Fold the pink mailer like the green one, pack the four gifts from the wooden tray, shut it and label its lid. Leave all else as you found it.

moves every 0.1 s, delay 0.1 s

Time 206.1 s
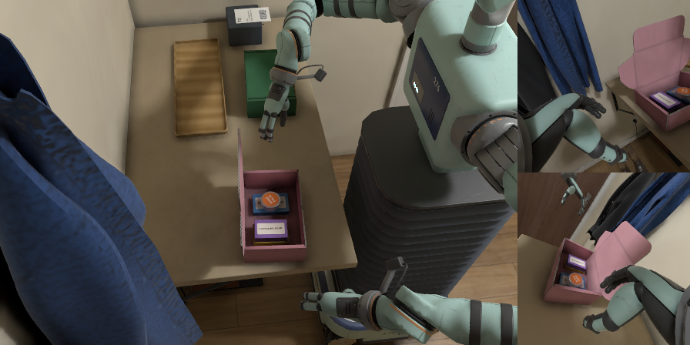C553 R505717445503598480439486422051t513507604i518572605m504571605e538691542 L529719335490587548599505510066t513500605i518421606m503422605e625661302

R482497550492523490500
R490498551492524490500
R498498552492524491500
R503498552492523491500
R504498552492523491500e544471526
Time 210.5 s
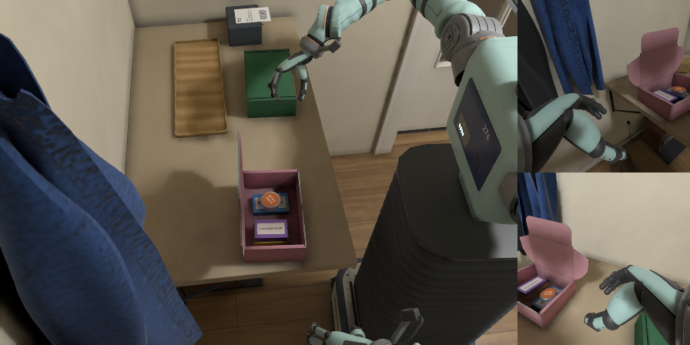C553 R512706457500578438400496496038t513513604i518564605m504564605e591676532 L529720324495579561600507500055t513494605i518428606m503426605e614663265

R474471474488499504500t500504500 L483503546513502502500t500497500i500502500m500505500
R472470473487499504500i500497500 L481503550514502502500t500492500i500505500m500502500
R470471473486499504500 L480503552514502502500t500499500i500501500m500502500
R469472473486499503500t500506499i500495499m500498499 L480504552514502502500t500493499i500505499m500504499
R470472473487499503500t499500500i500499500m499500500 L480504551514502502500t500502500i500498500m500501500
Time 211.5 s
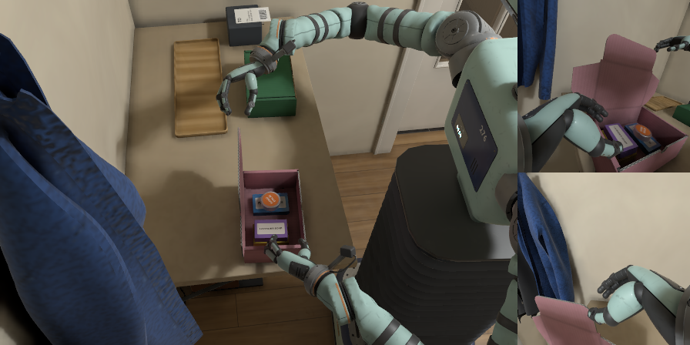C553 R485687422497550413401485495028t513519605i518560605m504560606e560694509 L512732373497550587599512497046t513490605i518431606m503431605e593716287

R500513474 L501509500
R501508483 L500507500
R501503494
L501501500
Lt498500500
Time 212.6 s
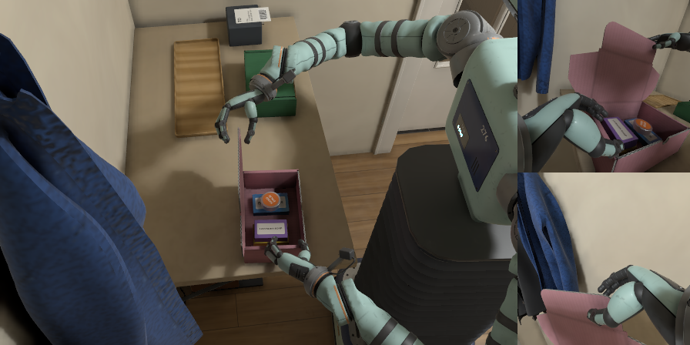C553 R485692413496549413401484496030t513518604i518561605m504561605e558698503 L513736373496550587599513497045t515489604i518431606m504430605e594716287

L500503499t494502500
Lm497502500
Rt500505500i500495500m500495500 Lt493502500
hold
Rm500495500 Lt493502500
Rt500504500i500495500m500495500 Lt493502500m497502501
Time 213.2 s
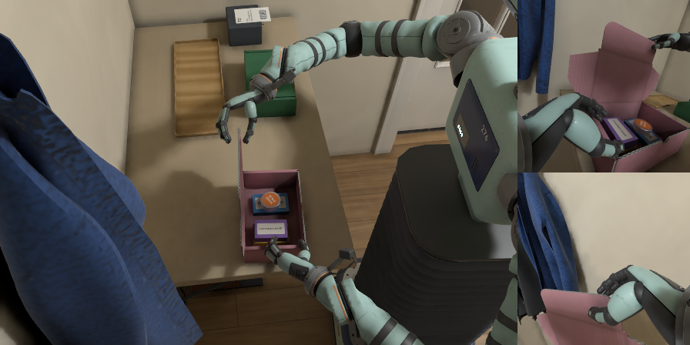C553 R485692413496549413401484496021t513522604i518556605m504556605e558698503 L512736373496550587599513497046t514490604i518431606m504431605e593716287

Rt500503500i500495500m500495500 Lt492502500
Rt500503500i500495500m500495500
Rt500503500i500495500m500495500
Rt500504500i500495500m500495500
Rt500504500i500495500m500495500 Lt491501499
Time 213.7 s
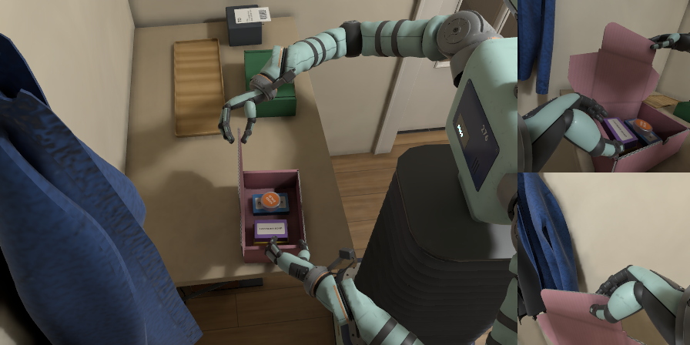C553 R485692413496549413401484496010t513526604i518549605m504549605e558698503 L512736373496550587599513497046t514490605i518431606m503431606e593716287

Rt500504500i500495500m500495500 Lm498501499
Rt500504500i500495500m500495500
Rt500504500i500495500m500495500
Rt500504500m500497500
Rt500506498i500495498m500498499 Lt491502499
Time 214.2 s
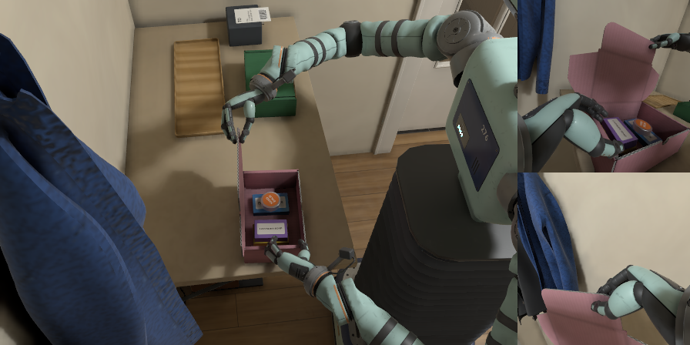C553 R485692413496549413401484496001t513530605i518544606m504543606e558698503 L512736374496550587599513497046t514490605i518431606m503431605e593716287

Rt502518492i499487493m500495496
Rt503528485i498481489m500491494 Lt490502499
R504499499500500504500t504530483i496480488
R510499499500500511500t503531483i495480489
R514500499500500516500m503492496
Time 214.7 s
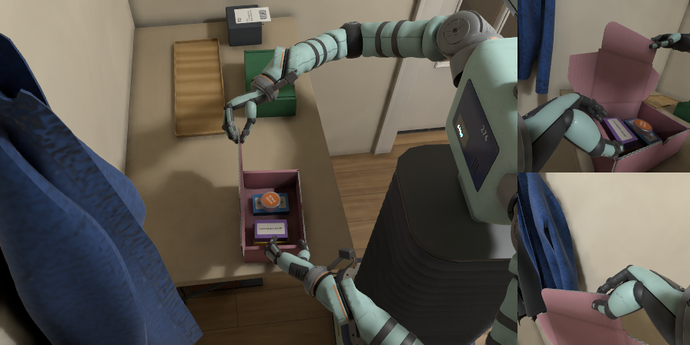C553 R487692413492549413403477496000t514533604i518543605m502541604e560701504 L512736374496550587599512497046t514490605i518431606m503431605e593716287

R516501498499499518500t503529484i497479488
R514503498499499518500i498477488m502491495 Lt490501499
R511504498500500518500
R509506498500500518500 Lm498501501
R508507498499500518500 Lt490502499
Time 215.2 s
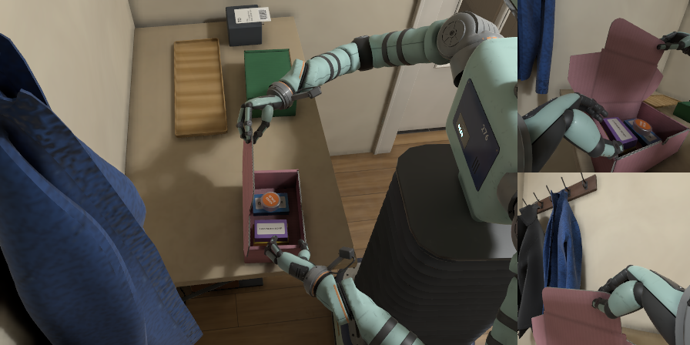C553 R493693413476542412416445496000t515534603i518545606m502540604e569712503 L513736374496550587599512497046t513490605i518431606m503431605e593716287

R507509498500500518500t501527485i498475485
R506510498500500517500 Lt489502499m499502500
R505511498500500517500t499525486i498474485
R504512498500500518500
R504514498500500517500t497523487i498472484 Lt489503499m499503500
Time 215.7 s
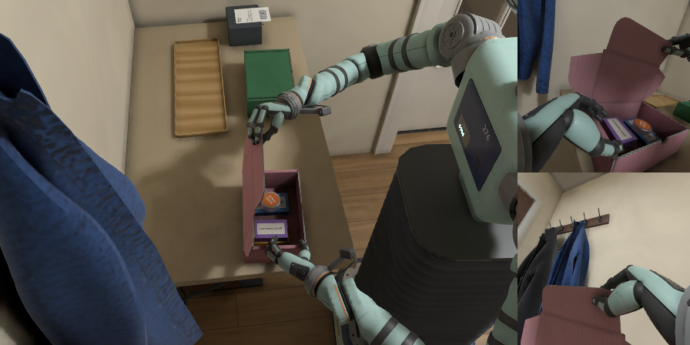C553 R497695413464530412440420498000t518537602i518546606m502540604e576718503 L513736374496550587599513497045t513489605i518431606m503431606e593716287

R503518498500500517500t499524486i498475487
R500521498500500517500e503503495 Lt489504498m499503499
R496523497500500517500e499502493
R492523497500501517500e495503490 Lt489505498
R489523497500501516500e492505487 Lt490506499
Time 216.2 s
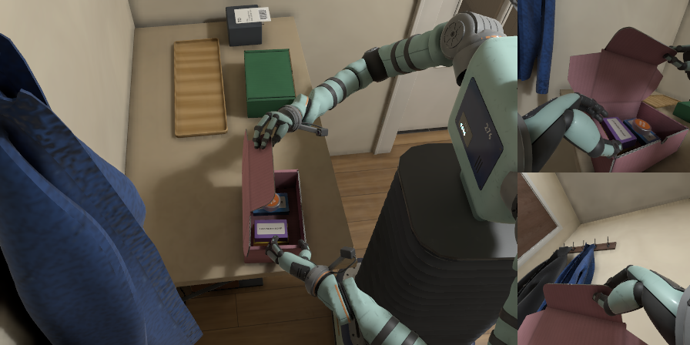C553 R499702413456514411471404500000t519540601i518549607m500548607e576719500 L513736374496550587599512497044t513488604i518431606m503431605e593715287

R489520497501500516500
R491518497501500516500 Lm499503500
R494515497500500516500t502524486i498475488m505481491 Lt489505499
R495513497500500516500 Lm499502500
R496511497501500512500t503525485i498477489m505480490
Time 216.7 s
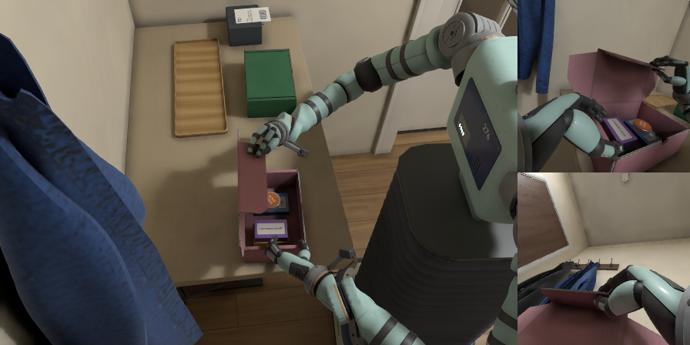C553 R495708413454497412504400501000t516537603i518547607m501551608e571721492 L513736374496550587599512497046t513490604i518431606m503432605e593715287

Lm499501500
hold
Rt504526484
hold
R500501498501500495500t502514494i499488496m503489496 Lt497496500i500505500m500505500
R503497498502500488500t500499500i500499500m500499500 Lt499495500
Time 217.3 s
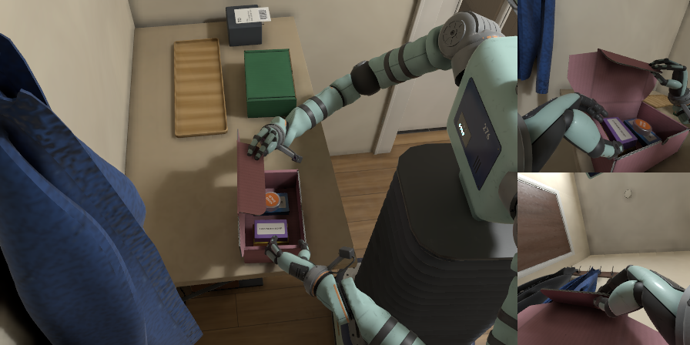C553 R495709413454495411509400501000t515537603i518546607m500551608e570721491 L513736374496550587599512497046t513490604i518431606m503432605e593715287

R505492498502500483500i500501500m500501500 Lt499495500i500505500
R507487497501499481500t500499500i500502500m499502500 Li500505500m499505500
R508485501501499481500t500499500i500502500 Lt497496500m499505500
R508485508501500482500t500498499i500506500m500503499 Lt497496500m499505500
R509485517501500484500t499489500i500510498m501506498 Lt497496500m499506500
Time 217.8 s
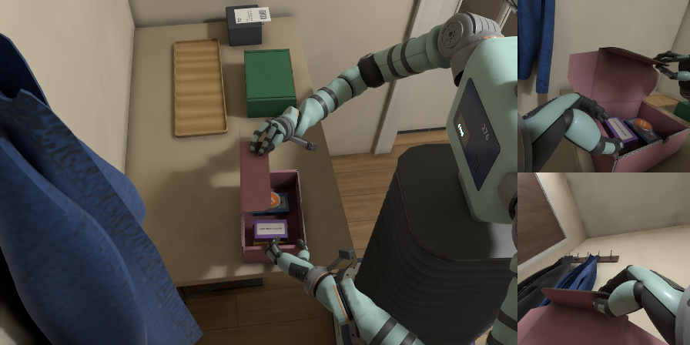C553 R498704414455511411478402499004t515534603i518548607m500553608e577719501 L512736373496550587599513497038t516487605i518439606m505434606e593716287

R511485524501500485500t498483501i500517497m502509498 Lt498493499i500505499m498504499
R512484529500500485500t498486502m502507498 L501492493t499480495i500513496m498509497
R514484533500500486500i500507499m502503499 L502473481t500469489i499520493m499514495
R510488529501501485500 L498459472499498498500t498503501i500495501m499503500
R500496519502503481500i500497501 L491457472496496497500
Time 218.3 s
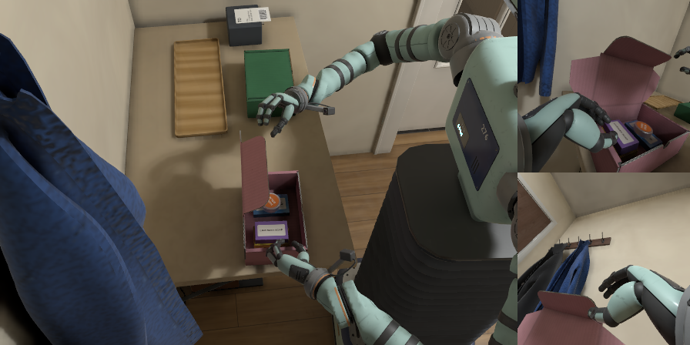C553 R504697429460525412451413498031t513519604i518563605m502561606e587709517 L512729368496550586599512498003t515464599i517454601m504444603e594708281

R495501511503504483500 L488467478495495497500t498518505
L492484490
R499499501500500498500
hold
hold
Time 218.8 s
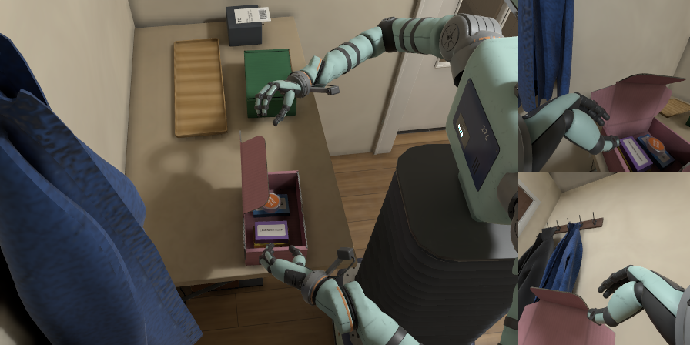C553 R503697433463535414435424497030t513518605i518560605m503561606e588707519 L508718360493555583600508502029t512482604i518439605m503440605e591702278

R500499503501501496500 L496491494498498499500
R498500505501502491500 L490483488496495498500
R496501506501503490500 L488481486496494497500
R496502507502503489500 L487480485496494496500
R494502509503504484500 L481474481493493495500
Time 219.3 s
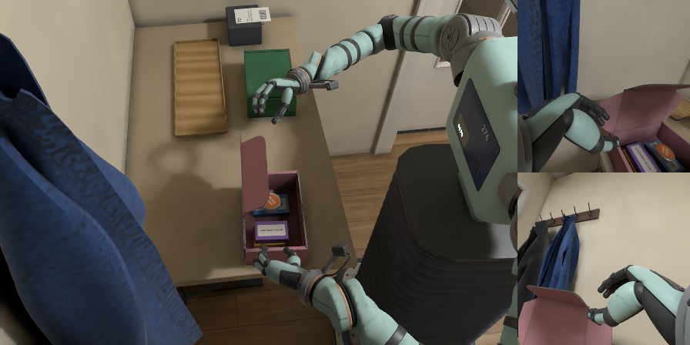C553 R501698435465541416425433499030t513518605i518560605m503561606e588705520 L503712355490559580599505509030t512482604i518439605m503440605e588695276

R491502511503505480500 L477469478491491495500
R490503513504505478500 L485478485494494497500
R490503513504505477500
R490503513504506477500
R490503512504505478500 L501499500
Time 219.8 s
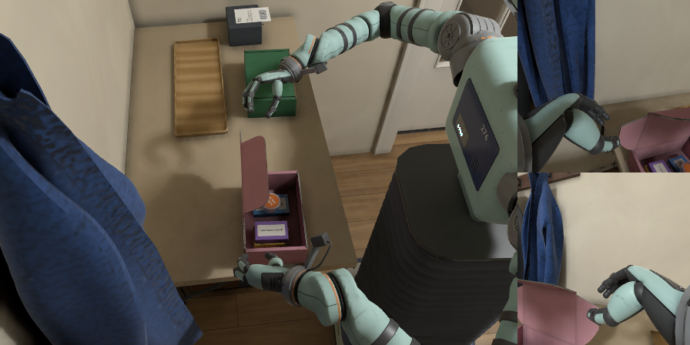C553 R496701442478558421405468503030t513518605i518560605m503561606e582694524 L496703348487567573598500518030t512482604i518439605m503440605e583687275

R489503512504505478500
R490502511503505479500 L501499500
R494500507502503487500
R499499503
hold
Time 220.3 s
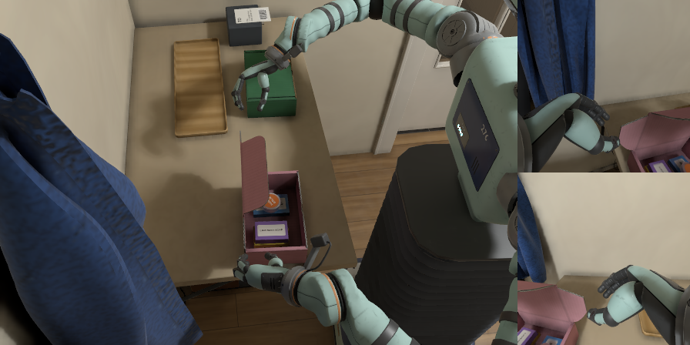C553 R491703447493567426400500510030t513518605i518560605m503561606e575683524 L496703348487567573598500518030t512482604i518439605m503440605e583687275

hold
R492508488501496500500 L491509509500506500500
R483517476501492500500 L481519517501512500500
R483520473500492500500 L482521519501511500500
R490518476500495500500 L489518518500506500500
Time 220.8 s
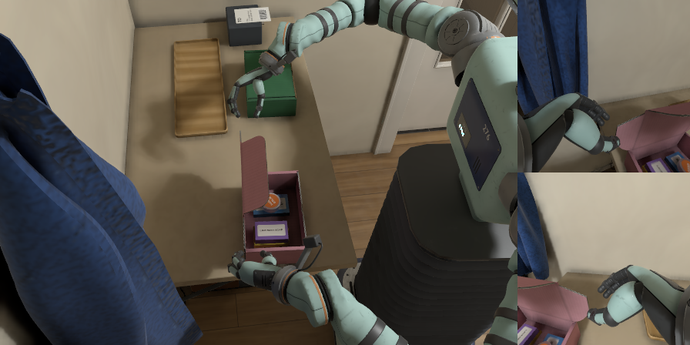C553 R487708441499567426400500502030t513518605i518560605m503561606e568689517 L491709353495566575600500507030t512482604i518439605m503440605e576692280

R498516479500498501500 L497514517
R502513483 L503511516500501500500
R503507490 L504506510
R502501497500500500500
L500500500
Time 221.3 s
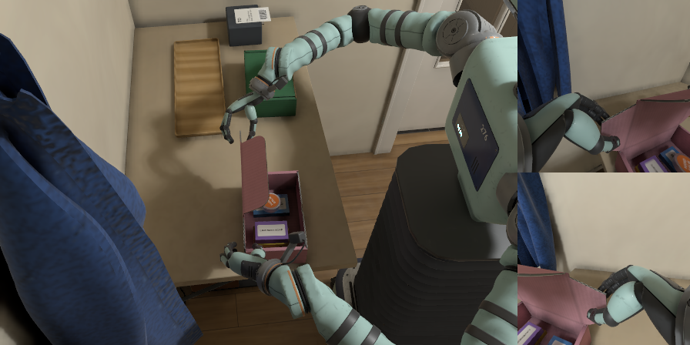C553 R486716432501567426400500498030t513518605i518560605m503561606e565694513 L489715360498566575600500502030t512482604i518439605m503440605e573696284

hold
hold
hold
Rt500505500i500495500m501494500 Lt500494500i500506500m500505500
hold
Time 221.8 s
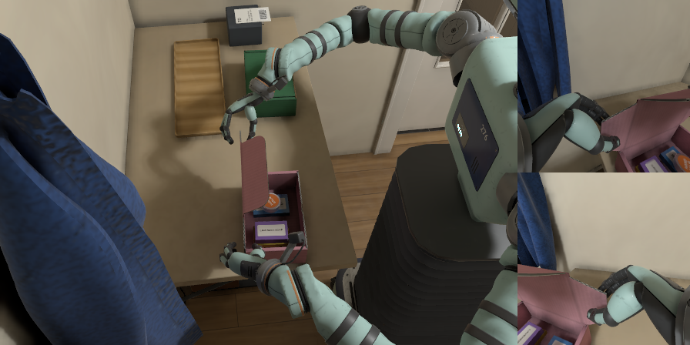C553 R485716432501567426400500498028t513519605i518560605m503560606e565694513 L489716360498566575600500502028t513481605i518440606m503440605e573696284

R501499500t500505500i500495500m500494500 Li500506500m500505500
Rt500505500i500494500m500494500 Lt500495500i500506500m500505500
Rt500504500i500495500m500494500 Lt500496500i500506500m500505500
Rt500504500i500494500m500494500 Lt500496500i500506500m500505500
Rt500505500i500494500m500494500 Lt500496500i500506500m500506500
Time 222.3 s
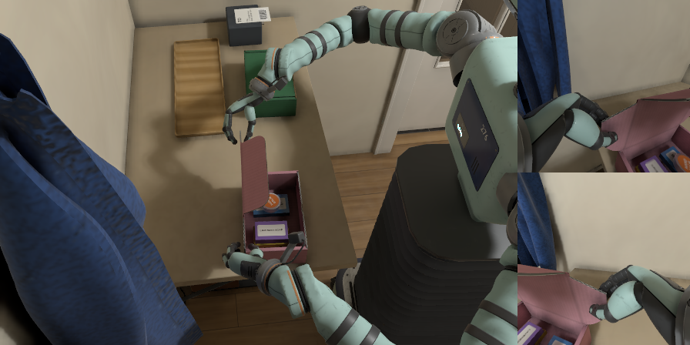C553 R485716432501567426400500498012t513526605i518551606m504550606e565694513 L489716360498566575600500502012t513473605i518450606m503448605e573696284

Rt500505500i500494500m500494500 Lt500496500i500506500m500506500
Rt499505500i500494500m500494500 Lt500495500i500506500m500506500
Rt499505500i500494500m500495500 Lt500495500i500505500m500506500
Rt500505500 Lt500495500i500504499
Rt501506498i500495498m500497498 Lt500495498i500506498m500502499
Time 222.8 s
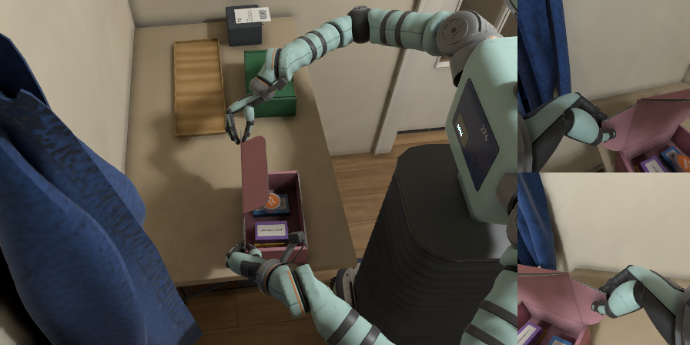C553 R485716432501567426400500498001t513531605i518544606m503544606e565694513 L489716360498566575600500502000t513469605i518456606m503456606e573696284

Rt502519492i499488494m500493496 Lt502482492i499513494m501505496
Rt504529484i498481489m501489493 Lt504472485i498520490m501509494
R502499500500504500500t504532482i498480489m501488493 L502499500499496500500t504469482i496522488m501510494
R503499500500511500500i497480489m501487493 L504498501499488500500
R505498500500516500500 L506498501500483501500t504470483m500510494
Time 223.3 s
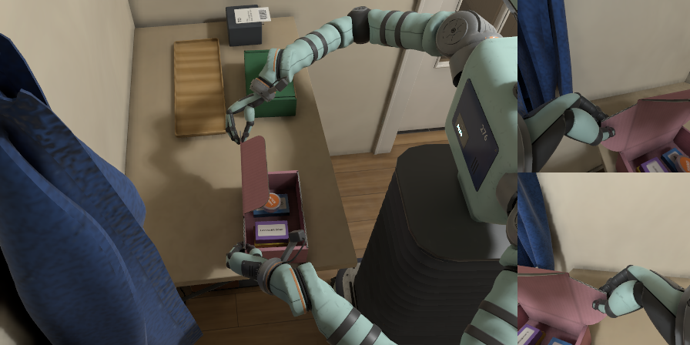C553 R485716432495567426400500506000t513533604i518542605m504543606e566695513 L489716360492567574599499511000t513466604i518457606m504456605e574697284

R505498500500517500500i498479489 L506498501500482501500i497522488m500511494
R504499499500517500500 L505498501500481500500
R505499499500518500500 L504499501500481500500
R506499498500518500500 L505499501500482501500
R507499498500518500500t506530483m499485491 L507499502500482500500
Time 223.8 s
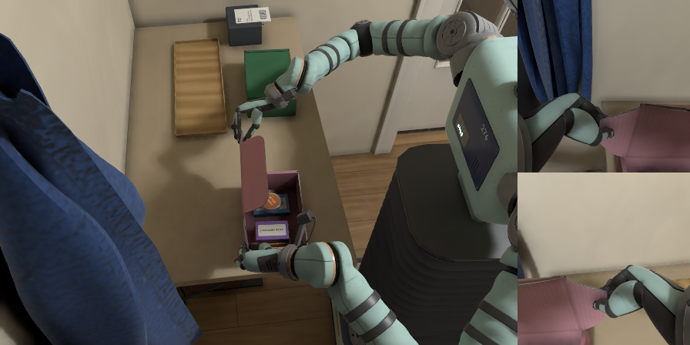C553 R487716432471567432408500539000t512534604i518542605m505545606e568705508 L491716361467567566590501545000t511466604i518458605m501455606e576707290

R508499497499517500500 L507499503500481500500m503513493
R507499497499517500500 L507499504500481500500
R508499496500518500500 L508499505500481500500
R509498494500518500500 L509498507500481500500t508472484m499514491
R509498492500517500500e496518469 L509498509500482500500
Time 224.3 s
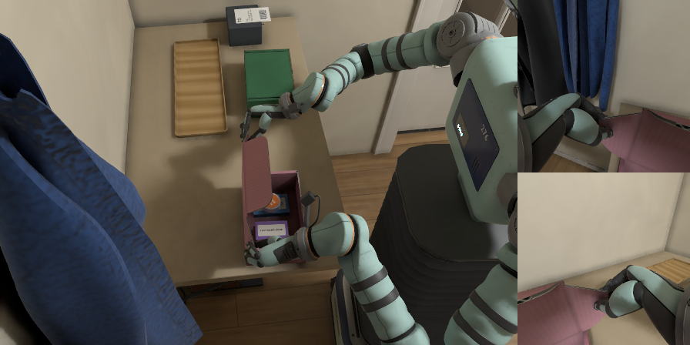C553 R490715431450567445426500567000t510534604i517541605m504546607e568716496 L494715361445567550568500574000t510465603i518458605m507455606e575719304

R509499491500517500500t509529483i498481489m500483489e498520463 L509498510500482501500e501526548
R510499489500516500500e503525455 L509499512500483500500e506528557
R511499487500514500500e507525451 L509500514500484500500t510472484e507523557
R510499484500511500500e508520453 L508500517500487500500e505514548
R509499482500507499500i498479488m501485491e506513460 L507499520500492500500
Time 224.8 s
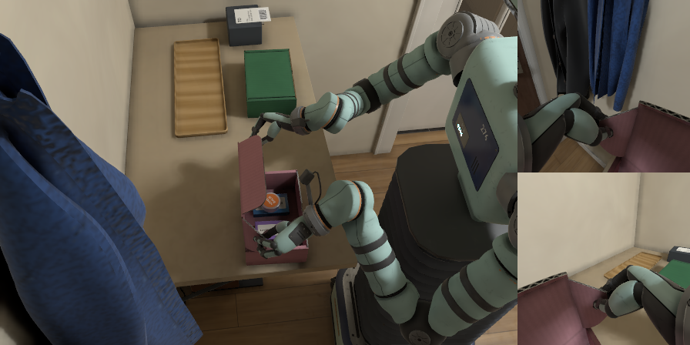C553 R494715427436566461448500585000t513534604i518543605m504544605e571728474 L498715366432566531541500591000t511466603i518457606m502456605e578731330

R507499480500503499500 L505499522500496500500m503512494
R504499478500501500500i498478488m501488494 L502499523i498524487m502510495
R502499482 L500500519m502507496
R501500488t503530483m501490494
Rt501529484 Lt500471484m500510494
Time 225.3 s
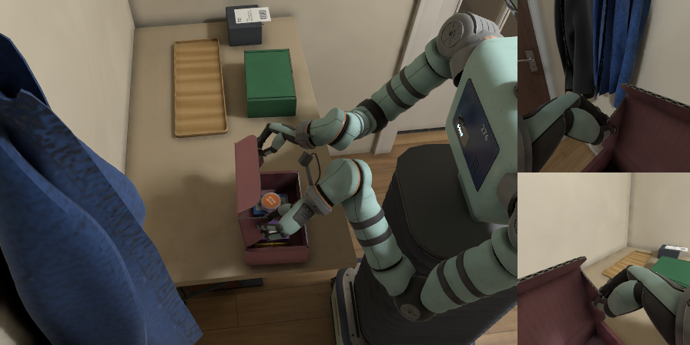C553 R496715420434567466453499588000t517534604i517546606m503542605e571730463 L499715373430566526536502593000t517466603i517453607m503457604e577732340

L500500506
L500500506501503499500
Rt499529484i498475487m501488493
Lt500472485m502509495
R502500495499496500500t499515494i499487495m500494497 L501500504501504500500t499485494i499515495m501504498
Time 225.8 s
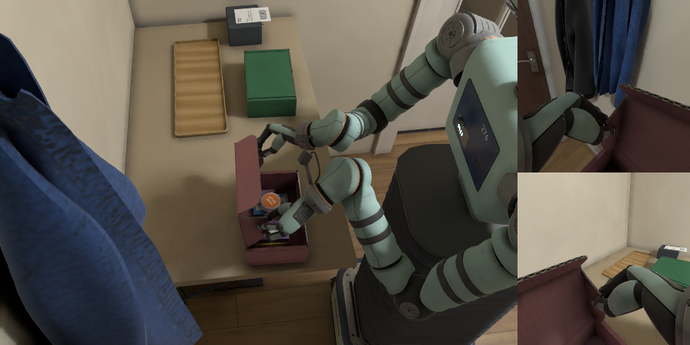C553 R496715420434567466453499588000t517534604i517546606m502542605e571730463 L499715374430567525535502593000t517466604i517453607m502458604e577732340

R503500498500495501500t501500500i500499500m501500500 L502500502500505501500t501500500i500501500m499500500
R504500500500495501500t501499500i500501500m502502501 L504501500499505501500t500501500i500499500m500499500
R504501502500495501500t501498499i500501499m501503500 L505501498499505501500t501501500i501498500m500498500
R506501508500494502500t500498500i500503500m500503500e508502519 L506501493500506502500t500502499i500497500m500497500
R508500518499491503500t500498500i500503500m500504500e515503531 L510501484501508503500t500502500i500494501m500496500e515503469
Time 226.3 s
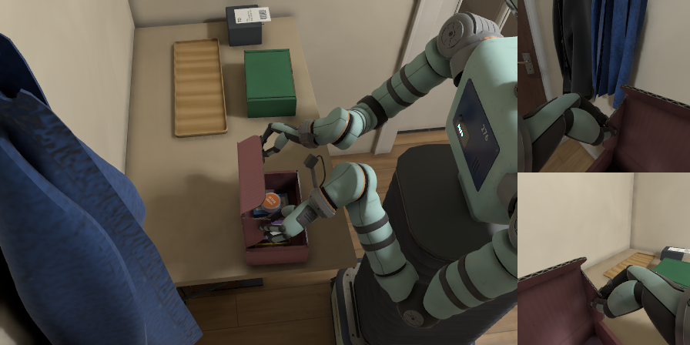C553 R498716422434565462448496585002t518531604i517547607m503545605e573730469 L501716372430565529541505591002t517468604i517453607m502456604e579732334

R509500524498489504500t498491500i500510499m500510500e516498546 L512500477502511504500t498509500i500492498m500490500e520502459
R507499526497488505500t496486501i500517498m500513500e514490556 L510499474503512505500t497515501i501486497m500486501e519496449
R502499527496488505500t496482500i501520497m500517500e513483559 L505499473503512505500t497519501i501483498m501485501e517488442
R497500527495487505500t497485500i501516498m500515500 L500499473503513505500t497516500i501484499m501484501e516480441
R492500526495488505500t498491500i501508500m500511500 L496500473504513505500t498509500e516475444
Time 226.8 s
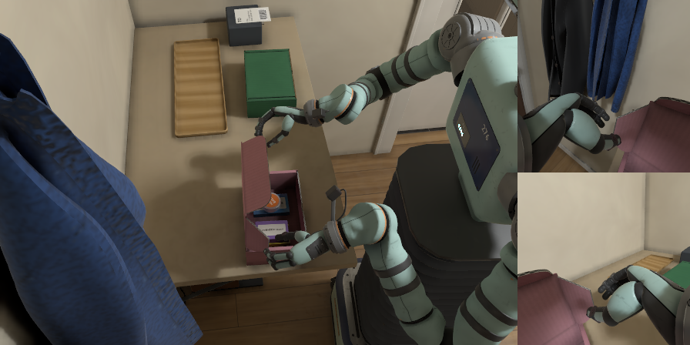C553 R499716436439556444430496572037t514514604i517566605m503562605e582724499 L504716358433557547560505580037t514486605i517435605m503438605e589728306

R489499524495489505500 L491500474505511506500m501493500e515472451
R483499519495489504500m500503500 L485499479505510505500i500499500
R478499511496490503500 L480498487504510504500
R481498504497493503500 L482498493502507503500
R491498501 L491499498501503501500
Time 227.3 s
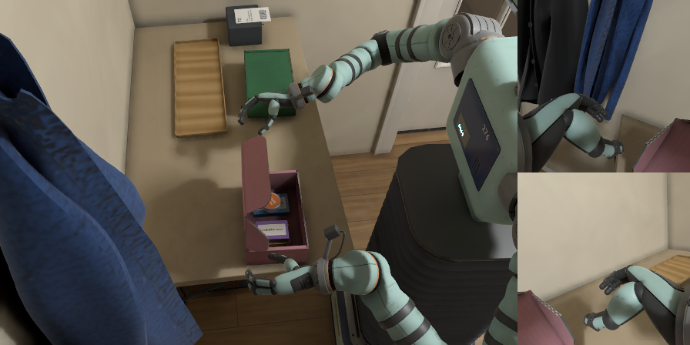C553 R490716443447547430419495558046t513510605i518569605m503569605e583712513 L496716349439548563573505568046t513490605i518431605m504432605e592716288

L499499500
R502498500
L502498500500500501500
hold
hold
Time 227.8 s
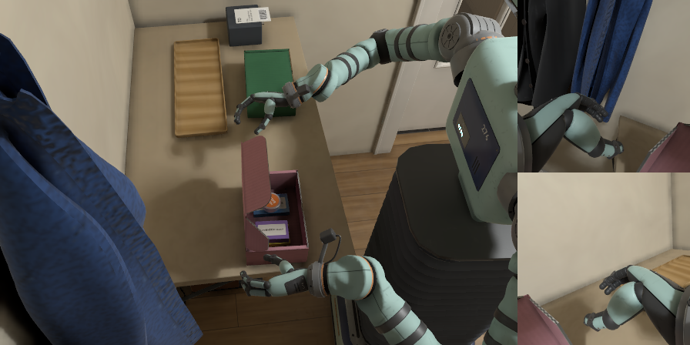C553 R490716444447547429418495558046t513510605i518569605m503569605e583712513 L495716349439547564574506567046t513490605i518431605m504432605e592716288

hold
R501499492500499501500 L500499509500500501500
R501499483500499502500 L499499517499501502500
R500499481501500503500 L499499519499501502500e490507512
R500500481501499503500 L498499519500501502500e490506512
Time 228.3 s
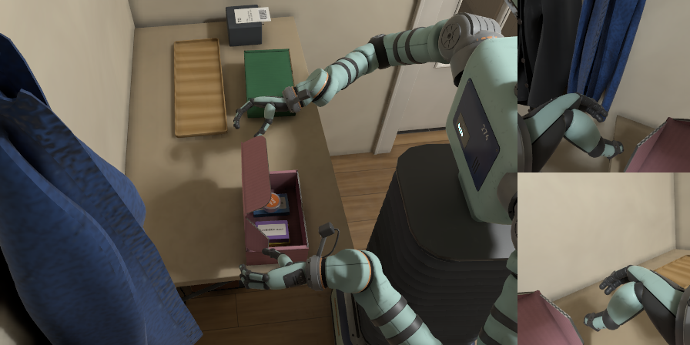C553 R489716438447546429418493557046t513510605i518569605m503569605e581716508 L495716355438546564574508567046t513490605i518431605m504432605e589719292

R501500481500499503500 L498499519500501503500e492507513
R501499481500498502500 L499499518499502502500
R500499485501492500500e489492502 L499499514499508501500
R500498489501486499500t500499500e487479514 L498499511499514499500
R499498491500483499500e487473517 L497498509500517498500
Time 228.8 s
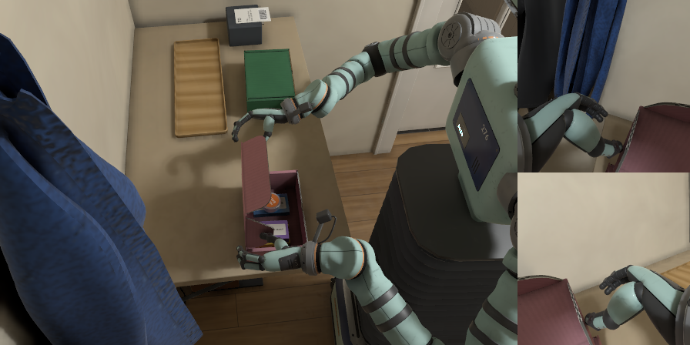C553 R489716429455546424412490546044t512512604i518569605m503569605e577714507 L493716364445546570582510557045t512489605i518431605m504432605e584717293

R498498491500483499500t500497500e485471516 L497498509500517499500t500502500
R498498491500483499500 L498498509500517499500
R499498491500483499500 L498498509500517499500
R499498491500483499500t501497500 L497498508500517499500t502503500
R499498490500483499500 L497498509500517499500
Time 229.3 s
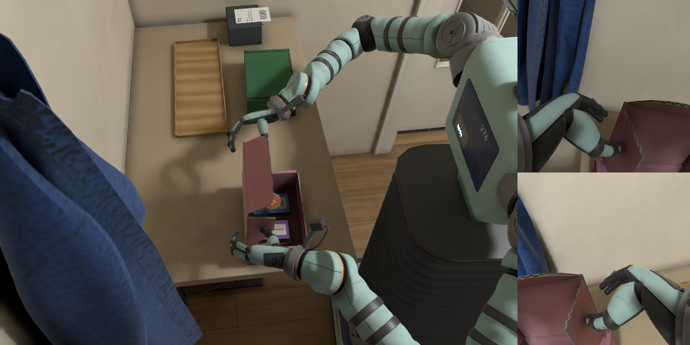C553 R488716423482547413402492516045t511511604i518569605m503569605e568697513 L492716369472547584596508528045t511489604i518431605m504432605e577702285

R499498490500482499500t502497500 L498498509500517499500t503503500
R499498490500483500500 L498498508500517500500
R498498492500484500500t503499500 L498498508500517500500
R499498493500485500500 L498497507500516500500
R499497498501491500500 L498497502500509500500t502500500
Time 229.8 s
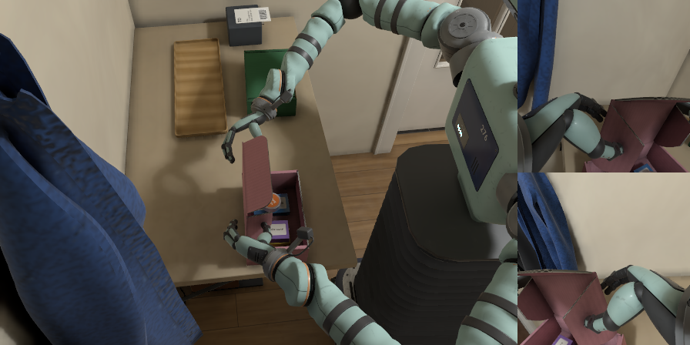C553 R488716419510546412402492484048t512508604i518569605m503569605e552669509 L491716374500547588600508496048t512492604i518431605m504432605e563676284

hold
Rt502501500 Lt502498500
R504498499500499500500
Rt502502501 L502498502t502498500
R501499499 Lt502498501
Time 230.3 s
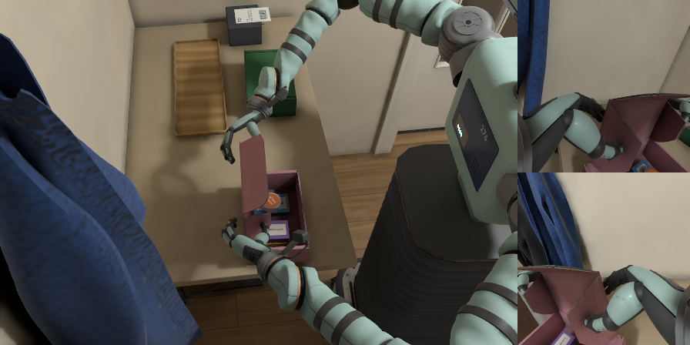C553 R488716419514547413402492481047t513509604i518569605m503569605e551665507 L491716374502547588599508493048t513492604i518431605m504432605e562673285

hold
Rt501502500 Lt501497501
R503499499500500502500 L504499501500501501500
R510498500500499508500 L510498502500502508500
R516498501499497514500 L515498502499503514500t501499500
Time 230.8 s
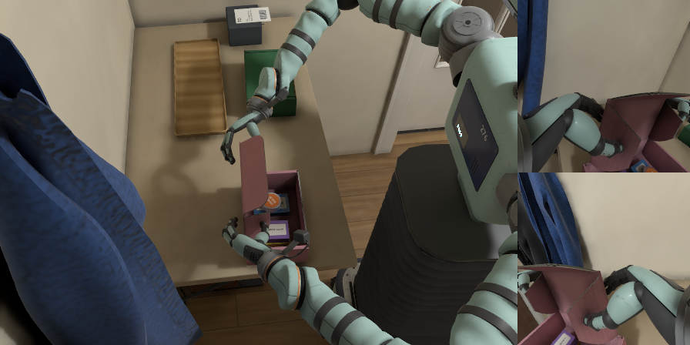C553 R489716418512548413403487480045t513510605i518569605m503569605e553668509 L492716374501547588599513492045t513489605i518431605m504432605e564676284

R518498501499497516500 L518498501498503517500
R517499500499496517500 L518499502498504517500
R516501500500496517500 L516501502499504517500t501501499
R515503500500496517500t500501500 L515503502499504517500
R514504500500496517500t499500500 L514505502498504517500
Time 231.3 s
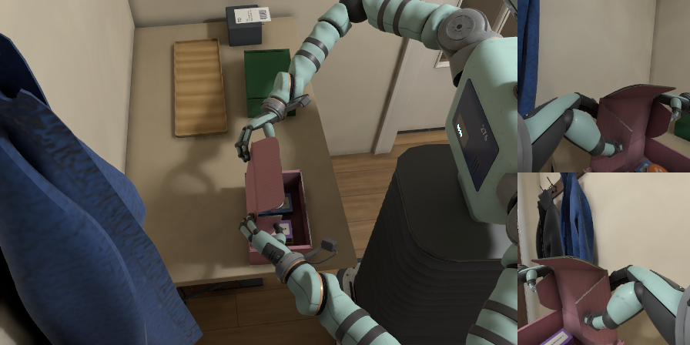C553 R498717419503550413414458473046t514510605i518569605m503569605e562682515 L501716375492549587589543484045t513489604i517431605m504432605e574691281

R515505499500496517500 L514506503497504516500t500501500
R515507498501496517500 L515507503497504516500
R514507499501497517500i500498500 L514507503497504517500i500502500
R514508499500498517500 L513508502498502517500
R513510499500498517500 L513509502499501517500t499500500
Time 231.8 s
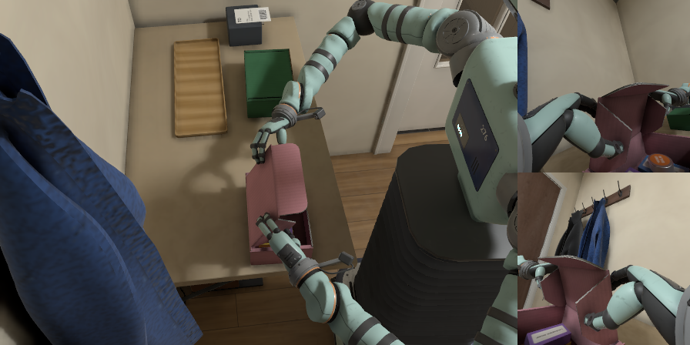C553 R505721419491550414434432467046t513510605i518570605m503569605e569694516 L507721376481550585570567476047t513491604i517431605m504432605e581701282

R512511500499499517500i500497500 L513511502498501517500i501502501
R512511500499499517500 L512511502498501517500
R512512500499500517500 L511512502499501517500t500499500
R510511501499500515500 L510511501499500515500
R506504503500500509500 L506506501500500509500
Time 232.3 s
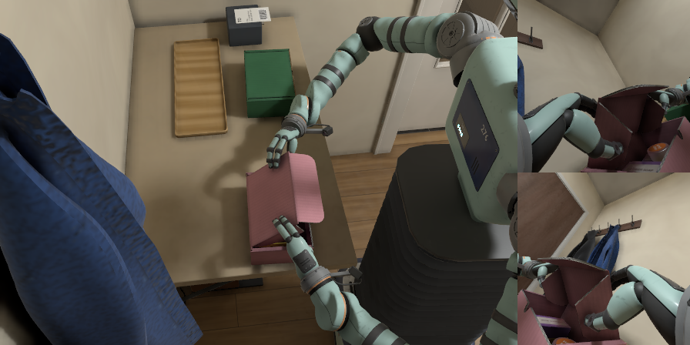C553 R510727419477544413459415468046t512510605i518569605m503569605e575705514 L513727376467544583545585473047t512491604i518431606m504432605e589712286

R502496507i500497500 L503501501i500503499
R500494514 Lt501497500i500500499m500501500
R499493519 Lt501493500i499502500m500502500
R500493521i500501500 Lt501490499i499506499m500504499
R500489520500501499500i500502500 Lt501495500i500504500m500502500
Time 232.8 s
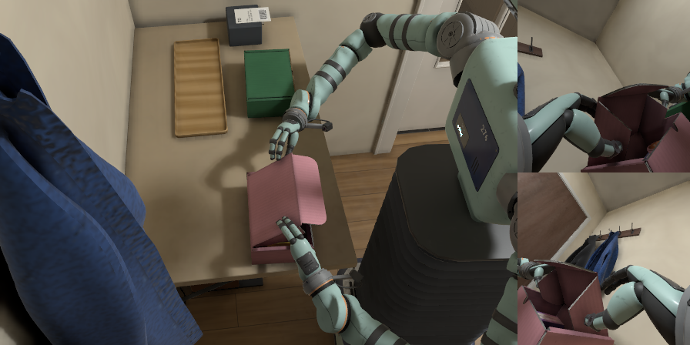C553 R510725427476544413461414468045t512510605i518567605m503569605e578700518 L513728376466543584543586473043t512487604i518429606m504433605e590713287

R502476515505508493500 Lt500496500i500505500m500502500
R506465504509514487500 Lt500499500i500503500
R511466488511515485500 Lt499500500i500502500m500501500
R513471475512515484500 Lt500501500
R513474470513516484500 Lt500501500i500501500m500499500
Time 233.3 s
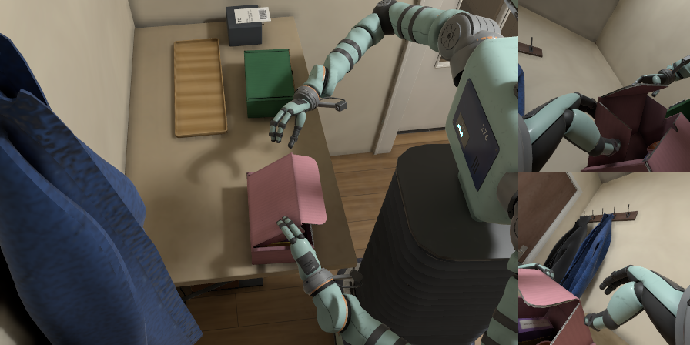C553 R513711426470563428435431467045t513510605i518568605m503569605e586702522 L513728376466543584543586473042t512486604i518429605m504434605e590713287

R510477469513517485500 Lt500501500
R506484466513517485500
R504492463512517484500 Lt500501500m500501500
R504495461512517485500
R504495460513517485500
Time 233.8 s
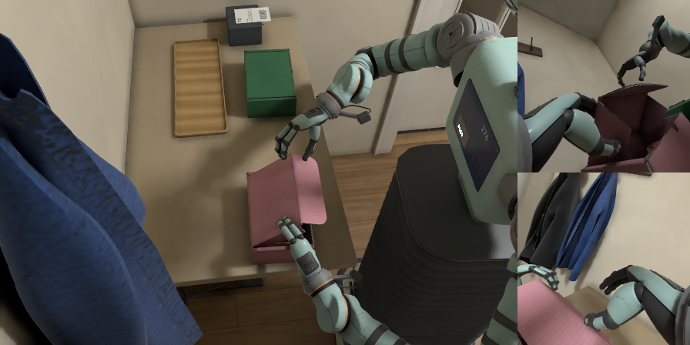C553 R517704406474585453410461479045t513510605i518568605m503569605e566717492 L513728376466543584543586473044t512487604i518429605m504433605e590713287

R504496461514517484500 Li500501500
R504496464513515486500 Lm500499500
R503496479508509493500
Lm500500499
Lt501500500m500501500
